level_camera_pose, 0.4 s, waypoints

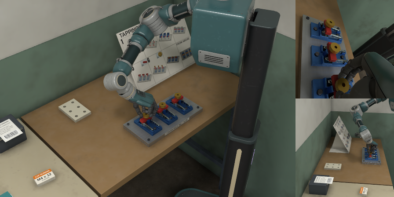R -14 1077 1250, 5 100 1, 99 -5 15, 22, tips 14 30 124, 25 66 126, 6 68 126, -10 40 59, -21 40 54. Base. Camera 1159, 0 62 78, 100 0 0
R497769563505600501599495515022t500500500i500500500m500500500r500500500l500500500 B500500500

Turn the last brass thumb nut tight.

R497769564502600496569496427007t503512497i498492498m499492497r499502498l500501499
